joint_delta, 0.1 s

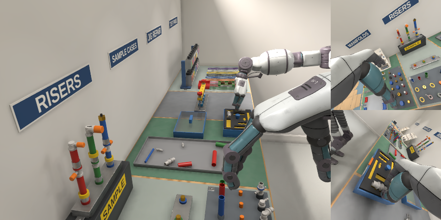R joints 135 109 -116 100 121 -70 -92, 443 -652 73, 19 -4 -98, 29 96 2, 9, tips 21 37 153, 24 79 155, 9 54 91. L joints 89 70 -20 119 78 -106 35, 584 418 445, 0 0 -100, -100 0 0, 119, tips 22 14 152, 30 -130 154, 6 -130 154. Torso joints 458. Base. Camera 723 761 714, 9 -91 -41, -100 -7 -6

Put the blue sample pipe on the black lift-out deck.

R502505523507497480516501t500500500i500499500m500500501 L500501501500501500500500 B500500500
